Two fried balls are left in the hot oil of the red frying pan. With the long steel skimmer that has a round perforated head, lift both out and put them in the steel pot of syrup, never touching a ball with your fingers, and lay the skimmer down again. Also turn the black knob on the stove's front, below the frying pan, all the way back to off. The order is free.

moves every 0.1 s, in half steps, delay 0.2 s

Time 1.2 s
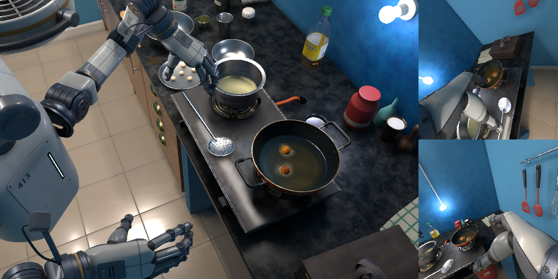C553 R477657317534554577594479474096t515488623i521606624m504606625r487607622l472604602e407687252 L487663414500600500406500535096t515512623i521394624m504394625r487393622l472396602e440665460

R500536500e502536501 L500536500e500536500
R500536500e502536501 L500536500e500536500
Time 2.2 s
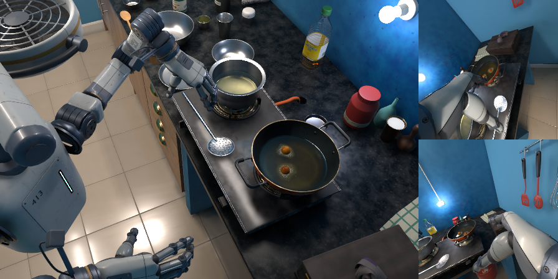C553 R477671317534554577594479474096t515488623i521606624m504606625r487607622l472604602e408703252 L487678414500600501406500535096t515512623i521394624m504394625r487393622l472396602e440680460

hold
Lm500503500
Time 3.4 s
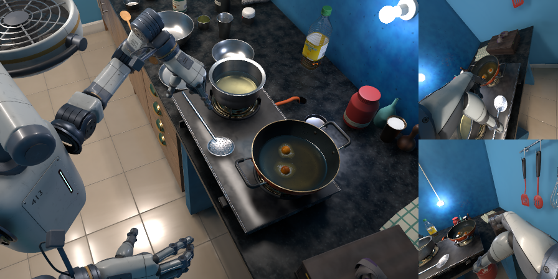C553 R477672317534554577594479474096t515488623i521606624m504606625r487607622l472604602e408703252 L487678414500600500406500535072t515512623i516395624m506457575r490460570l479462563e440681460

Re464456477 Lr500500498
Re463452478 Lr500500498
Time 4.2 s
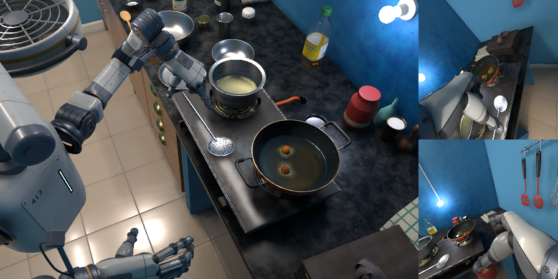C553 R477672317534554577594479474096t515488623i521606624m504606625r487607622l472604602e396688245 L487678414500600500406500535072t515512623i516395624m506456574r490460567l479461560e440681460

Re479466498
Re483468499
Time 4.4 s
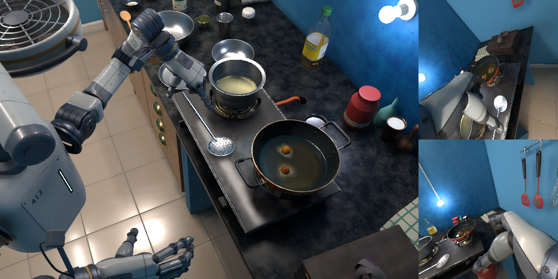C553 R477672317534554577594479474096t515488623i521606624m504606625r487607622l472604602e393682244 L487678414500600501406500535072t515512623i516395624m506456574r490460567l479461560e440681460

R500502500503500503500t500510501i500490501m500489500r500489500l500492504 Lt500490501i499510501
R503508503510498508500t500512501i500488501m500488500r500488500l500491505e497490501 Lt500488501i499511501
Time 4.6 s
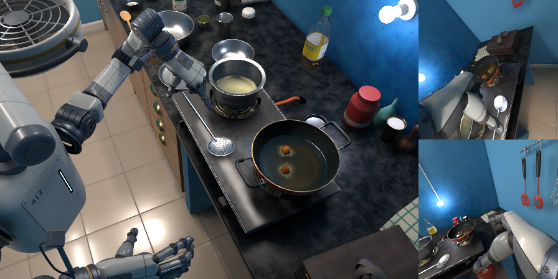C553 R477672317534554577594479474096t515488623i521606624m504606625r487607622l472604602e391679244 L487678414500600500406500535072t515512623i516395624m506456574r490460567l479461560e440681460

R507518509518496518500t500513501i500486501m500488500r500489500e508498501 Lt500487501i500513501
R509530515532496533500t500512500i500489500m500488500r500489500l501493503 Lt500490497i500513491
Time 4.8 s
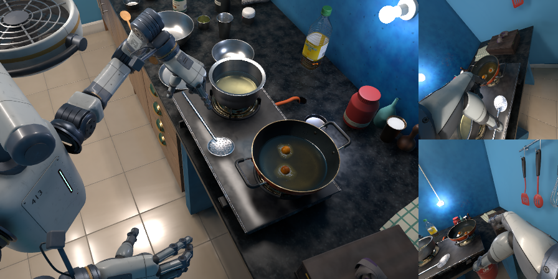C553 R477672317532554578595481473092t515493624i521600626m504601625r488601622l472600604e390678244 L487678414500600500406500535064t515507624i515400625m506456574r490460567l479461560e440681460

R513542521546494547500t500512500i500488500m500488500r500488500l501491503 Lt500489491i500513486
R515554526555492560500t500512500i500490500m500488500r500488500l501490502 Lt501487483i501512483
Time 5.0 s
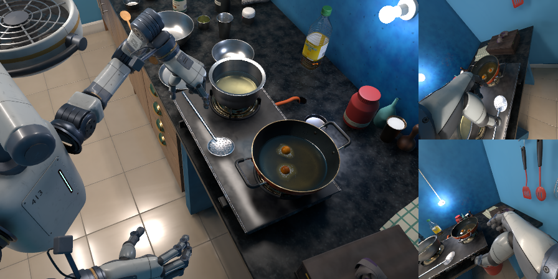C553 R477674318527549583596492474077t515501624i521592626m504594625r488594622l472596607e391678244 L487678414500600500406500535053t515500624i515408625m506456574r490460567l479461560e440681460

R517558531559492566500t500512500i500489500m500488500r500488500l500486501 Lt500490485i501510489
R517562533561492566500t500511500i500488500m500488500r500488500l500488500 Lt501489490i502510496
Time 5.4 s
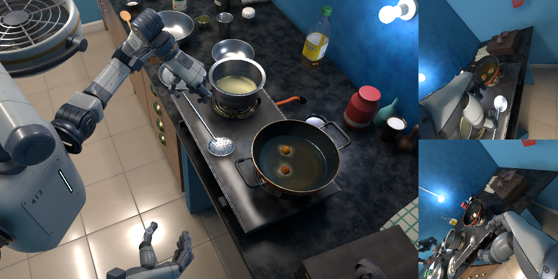C553 R480686326504513599586550490044t515517624i521576626m504576625r488577622l473579609e400686246 L487678414500600500406500535027t516484608i516426608m506456574r490460567l479461560e440681460

R511560535559494568500t500502500i500497500m500496500r500496500l500496500 Lt500498500i500503500
R511560537560494570500t500503500l500497500e529558523 Lt500501500
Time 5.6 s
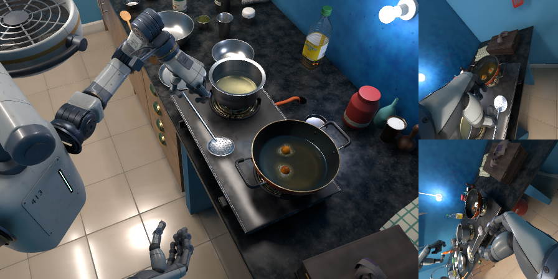C553 R481691329502491600571570505034t515522625i521570626m504570625r488571622l473574609e404692247 L487678414500600500406500535018t516476606i517431608m506457574r490460567l479461560e440681460

R509560536560494570500t500502499i500497499m500497499e524558525 Lt500502500
R508558538558494569500t500502500i500499500m500499500 Lt500499500
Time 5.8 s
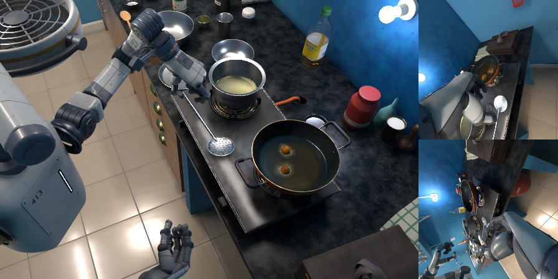C553 R482697333504470595550583524032t515523625i521569626m504569625r488570622l473573609e407698250 L487678414500600500406500535017t517476607i517432608m506457574r490460567l479461560e440681460

R507558540558494569500 Lt500498499i500503499r500500499
R507556542558496569500 Lt501497500i500501500
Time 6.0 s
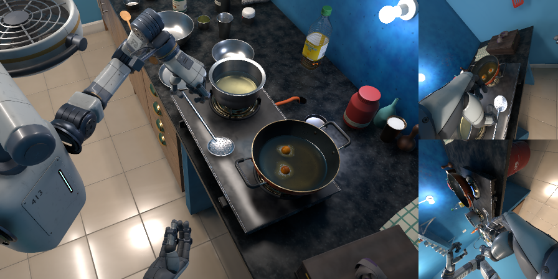C553 R483701336510456589533586538029t515524624i521568625m504568625r488570622l473572609e408701251 L487678414500600500406500535018t517477607i517432608m506457574r490460567l479461560e440681460

R505554541557496571500 Lt500498499i500503499
R506552539558494569500 Lt501499500i500499500
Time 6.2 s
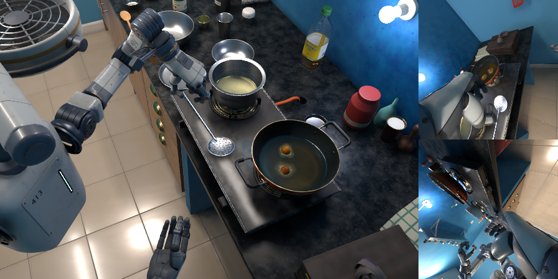C553 R485708341526440575504579562029t515525624i521569626m504569625r488569622l473571609e411713258 L487678414500600500406500535015t517475606i517433607m506457574r490460566l479461560e440681460

R506552539558494569500
R505550541556494569500e496556550
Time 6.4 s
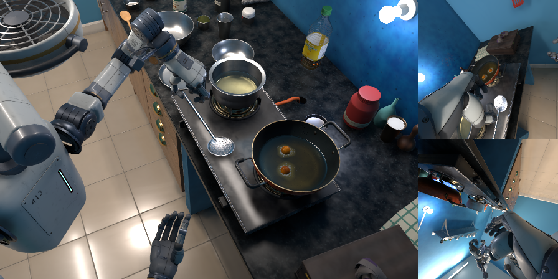C553 R486713345541434562483562577029t515525624i521569626m504569625r488569622l473571609e411720263 L487678414500600500406500535014t517474606i517434607m506457574r490460566l479461560e440681460

R507548542556494569500e494552552
R507550540558492569500e488552556
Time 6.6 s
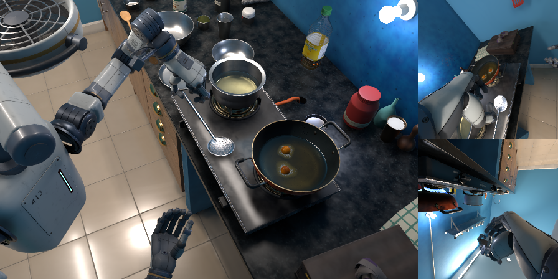C553 R487719349557435549468538587029t515525624i521569626m504569625r488569622l473571609e410727268 L487678414500600500406500535014t518474606i517433607m506457574r490460566l479461560e440681460

R507550540560492570500e484552559
R508546538558494569500
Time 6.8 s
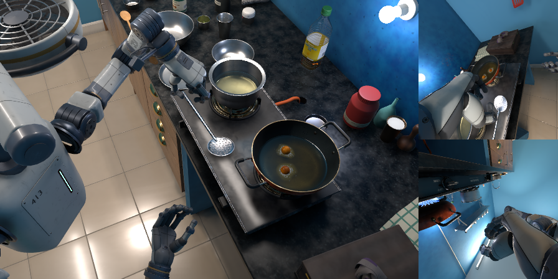C553 R488725353573442538459508591029t515525624i521569626m504569625r488569622l473571609e409732274 L487678414500600500406500535015t518474606i517432607m506457574r490460566l479461560e440681460

R508546538558492569500
R509544536559492568500
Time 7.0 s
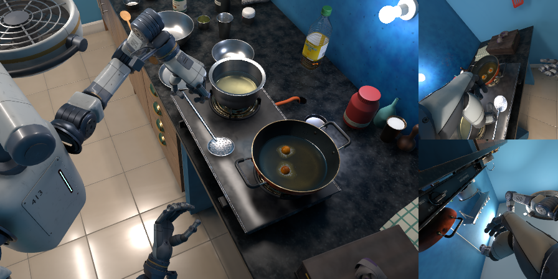C553 R489729356582452531458485590029t515525624i521569626m504569625r488569622l473571609e408735278 L487678414500600501406500535015t518474606i517432607m506457574r490460566l479461560e440681460

R511546537561492568500
R511546537561494568500e486522555
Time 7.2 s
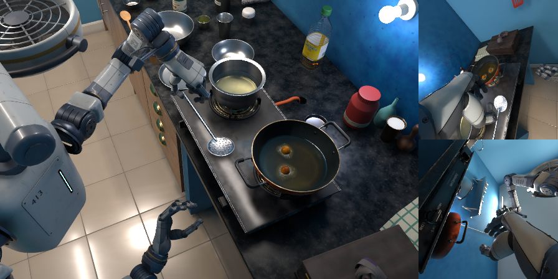C553 R491736360593474524466449579029t515525624i521569626m504569625r488569622l473571609e405742287 L487678414500600501406500535015t518474606i517432607m506457574r490460566l479461560e440681460

R511546535559494566500
R513548536559492566500
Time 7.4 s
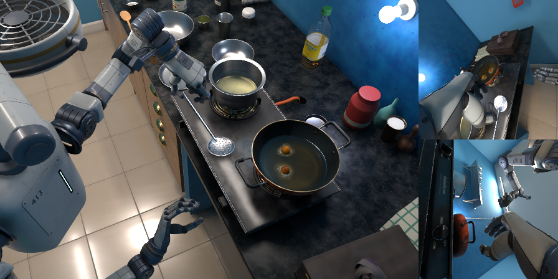C553 R493741364597494523480425564029t515525624i521569626m504569625r488569622l473571609e403744293 L487678414500600500406500535015t518474606i517432607m506457574r490460566l479461560e440681460

R515548532558492563500
R513540527551494554500
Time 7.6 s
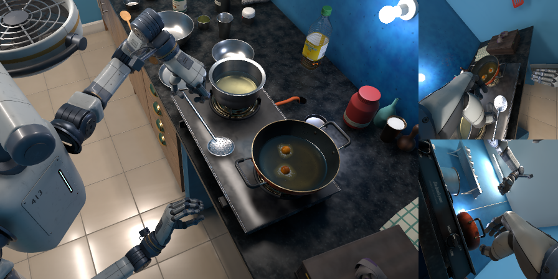C553 R494747368596512526499411545029t515525624i521569626m504569625r488569622l473571609e401746299 L487678414500600500406500535015t518474606i517432607m506457574r490460566l479461560e440681460

R509532521539496542500
R505520513525498528500
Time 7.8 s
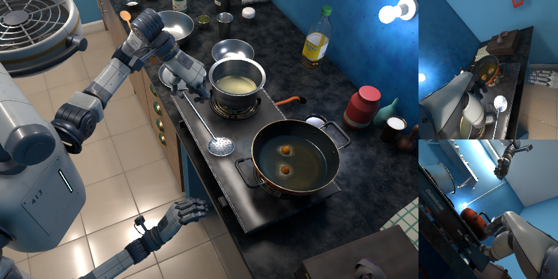C553 R495751371592524531514406530029t515525624i521569626m504569625r488569622l473571609e401746302 L487678414500600500406500535015t518474606i517432607m506457574r490460566l479461560e440681460

R503510508514500514500
hold
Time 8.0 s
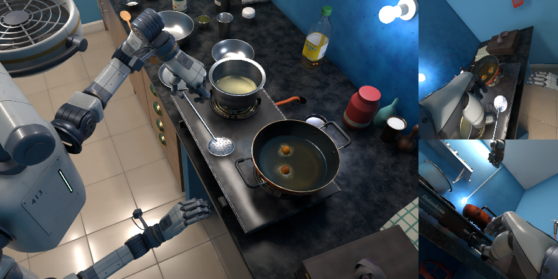C553 R496755373587533537528406517029t515525624i521569626m504569625r488569622l473571609e400747306 L487678414500600500406500535015t518474606i517432607m506457574r490460566l479461560e440681460

hold
hold
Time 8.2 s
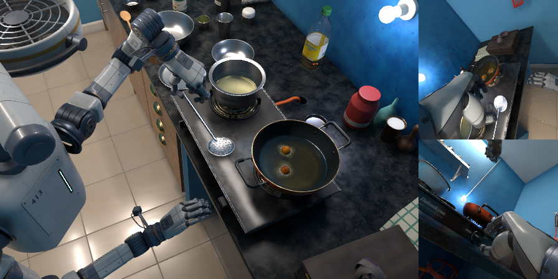C553 R496756374586534537531406514029t515525624i521569626m504569625r488569622l473571609e399747307 L487678414500600500406500535015t518474606i517432607m506457574r490460566l479461560e440681460

R500500500500500500500e506498490
Re517494481
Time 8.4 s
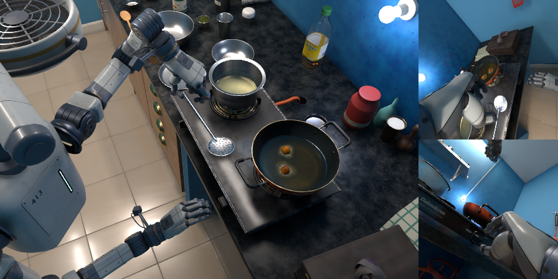C553 R496756374586534537531406515029t515525624i521569626m504569625r488569622l473571609e399747307 L487678414500600500406500535015t518474606i517432607m506457574r490460566l479461560e440681460

R500498500e525490476
Re529488473
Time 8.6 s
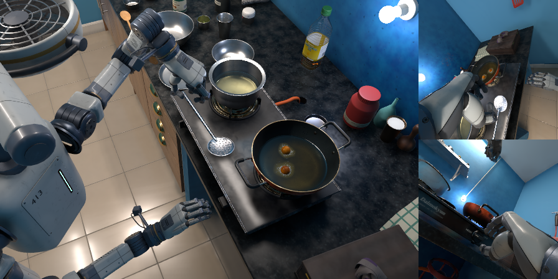C553 R496756374586534537531406514029t515525624i521569626m504569625r488569622l473571609e401747306 L487678414500600500406500535015t518474606i517432607m506457574r490460566l479461560e440681460

Re530486474
Re531484476
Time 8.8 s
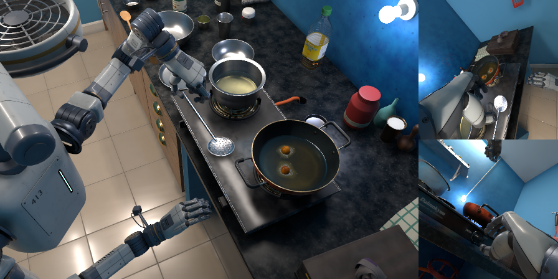C553 R496756374586534537531406514029t515525624i521569626m504569625r488569622l473571609e403746304 L487678414500600500406500535015t518474606i517432607m506457574r490460566l479461560e440681460

Re535482478
R508502506
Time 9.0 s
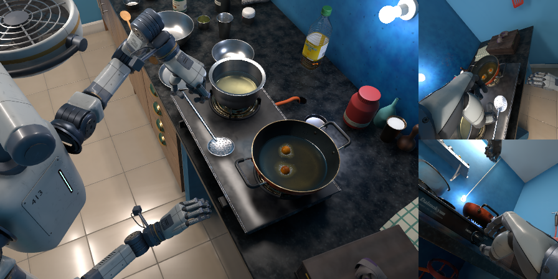C553 R496756374586534537531406514029t515525624i521569626m504569625r488569622l473571609e408744300 L487678414500600500406500535015t518474606i517432607m506457574r490460566l479461560e440681460

R520502515
R532502528
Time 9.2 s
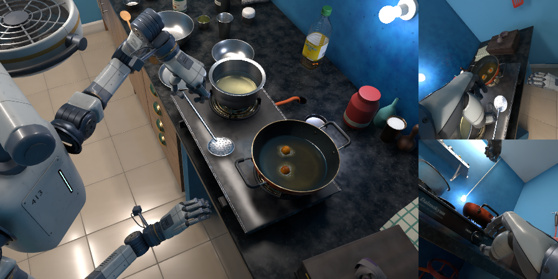C553 R496756374586534537531406515029t515525624i521569626m504569625r488569622l473571609e410743299 L487678414500600500406500535015t518474606i517432607m506457574r490460566l479461560e440681460

R545504538
R546504534
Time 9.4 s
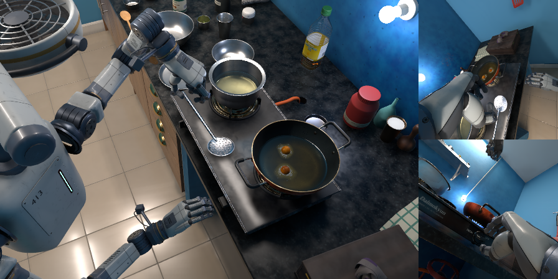C553 R500756377586534537531406515029t515525624i521569626m504569625r488569622l473571609e414742303 L487678414500600500406500535015t518474606i517432607m506457574r490460566l479461560e440681460

R539502525
R526500515
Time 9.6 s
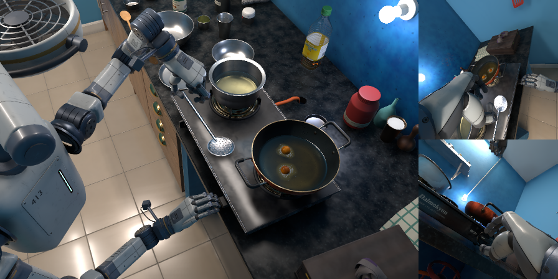C553 R504756380586534537531406514029t515525624i521569626m504569625r488569622l473571609e416741306 L487678414500600500406500535015t518474606i517432607m506457574r490460566l479461560e440681460

R518500509
R513502505i500502500m500503501
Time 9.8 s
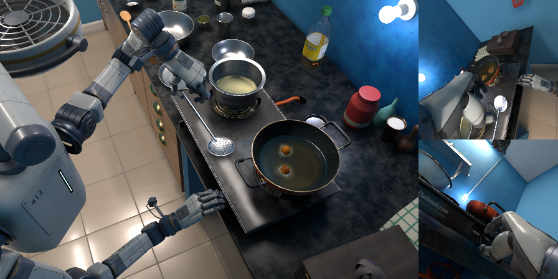C553 R508756383587534537530406514027t515525624i521567625m504566624r488569622l473571609e420739312 L487678414500600501406500535015t518474606i517432607m506457574r490460566l479461560e440681460

Rm500505502
Ri500505501m500506503
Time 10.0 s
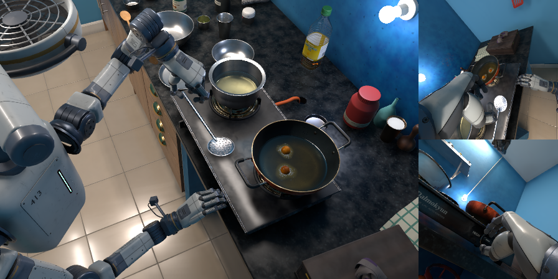C553 R508756383587533537530406514025t515525624i521565625m504565623r488569622l473571609e420738313 L486678414501600501406500535015t518474606i517432607m506457574r490460566l479461560e440681460

Rm500507503
Rt500503500i500506501m500501502r500497500l500497500
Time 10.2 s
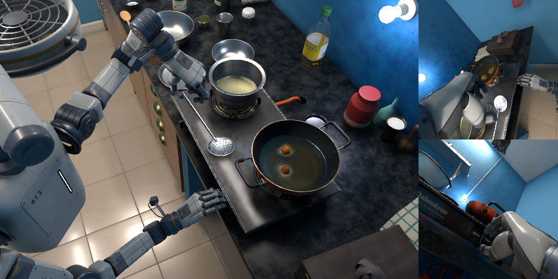C553 R508756383587533538530406514025t515525625i521565625m504565623r488569622l473571609e420738313 L487678414501600501406500535015t518474606i517432607m506457574r490460566l479461560e440681460

R511504505t501514500m500495501r499491499l500489499
Rm500493500l500489499
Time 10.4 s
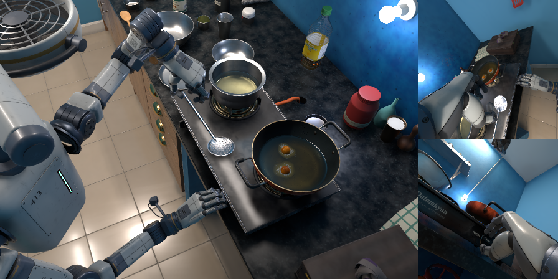C553 R508756383587533537530406514025t515525625i521566625m504565623r488569622l473571609e420738313 L487678414501600501406500535015t518474606i517432607m506457574r490460566l479461560e440681460

Rt501513499m500495500r500491499l501489498
Rt501510499m500497500r501491498l502490497
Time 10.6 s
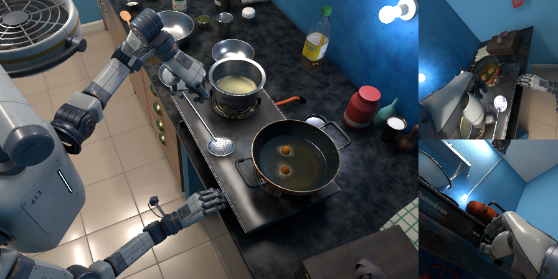C553 R508756383587533538530406514014t516534625i520566624m504560624r487562621l472563609e420738313 L487678414501600501406500535015t518474606i517432607m506457574r490460566l479461560e440681460

Rt501515496r501491498l503490497
Rt502520493m500498500r501492498l504491496
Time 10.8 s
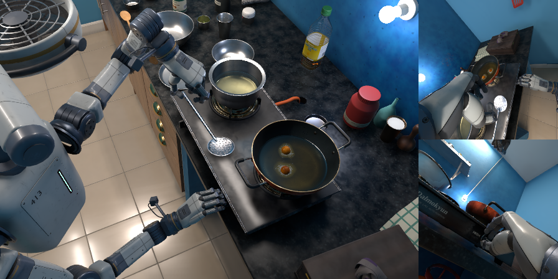C553 R508756383587533538530406514012t516536625i520567624m504559624r487558620l473557607e420738313 L487678414501600501406500535015t518474606i517432607m506457574r490460566l479461560e440681460

Rt501519494m500497500r501491497l504491496
Rt500520493m500496499r502490496l504491495
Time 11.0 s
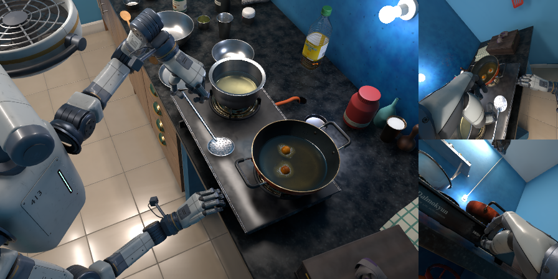C553 R508756383587533538530406514011t516536625i520567624m504559624r487556620l475552606e420738313 L487678414501600501406500535015t518474606i517432607m506457574r490460566l479461560e440681460

Rm500495499r502489494l503492495
Rt499520492m500495499r502489494l503493495
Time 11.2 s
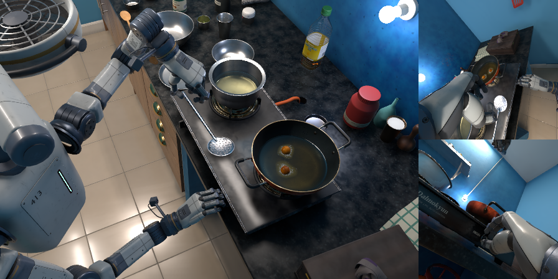C553 R508756383587533538530406514010t516538625i520567624m504558625r487555621l478545602e420738313 L487678414501600501406500535015t518474606i517432607m506457574r490460566l479461560e440681460

hold
Rt496503498r500496499l501497496
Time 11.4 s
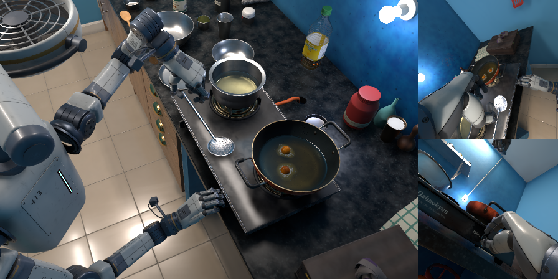C553 R508756383587533538530406515009t516538625i520567624m504558625r488554620l479541600e420738313 L487678414501600501406500535015t518474606i517432607m506457574r490460566l479461560e440681460

Rt496504498r499495499
Rt496506497r500493498l500499497
